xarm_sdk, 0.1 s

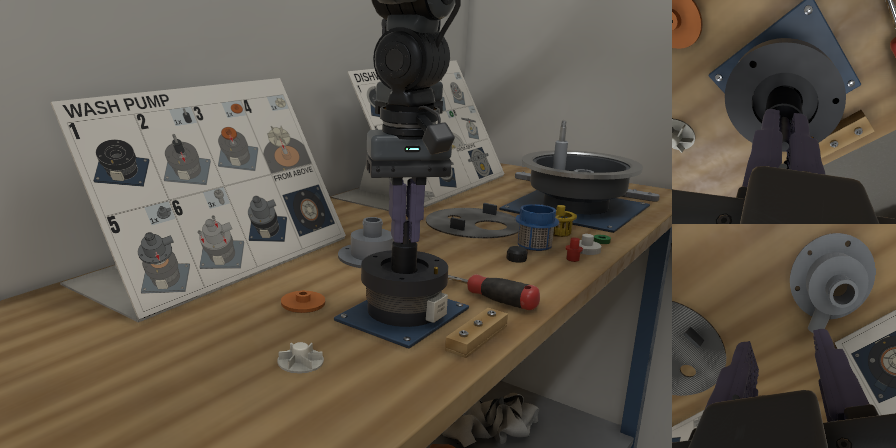R 562 -172 151, 0 0 -100, 39 92 0, 46. L 421 40 117, 0 0 -100, -72 -69 0, 9. Base. Camera -4 689 374, 61 -73 -31, -77 -64 0
right.set_servo_cartesian([561.6, -172.1, 151.4, 180.0, 0.0, 157.1])
right.set_gripper_position(413)
left.set_servo_cartesian([421.1, 40.0, 116.9, -180.0, 0.0, -46.1])
left.set_gripper_position(82)
base.move(0.0, 0.0, 0.0)

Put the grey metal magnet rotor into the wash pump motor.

right.set_servo_cartesian([561.7, -172.1, 151.4, 180.0, 0.1, 157.1])
left.set_servo_cartesian([421.0, 39.8, 101.4, -180.0, -0.1, -46.1])
left.set_gripper_position(0)
base.move(-0.1, 0.3, 0.0)
